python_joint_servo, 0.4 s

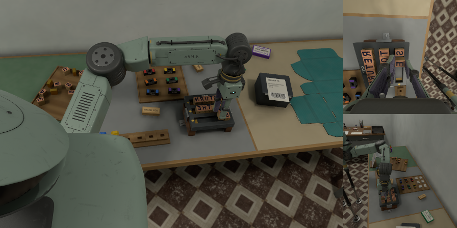R joints 14 107 89 79 -113 -94 -8, 536 -476 108, -11 -1 -99, -99 -6 11, 23. Torso joints 607. Base. Camera -33 -188 865, 59 -12 -80, -11 -99 7
arm.servo_j([0.236, 1.874, 1.545, 1.381, -1.977, -1.637, -0.131])
arm.gripper.move(0.023)
torso.move(0.607)
base.move(0.000, 0.000, 0.000)

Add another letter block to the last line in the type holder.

arm.servo_j([0.245, 1.865, 1.551, 1.372, -1.968, -1.633, -0.129])
arm.gripper.move(0.019)
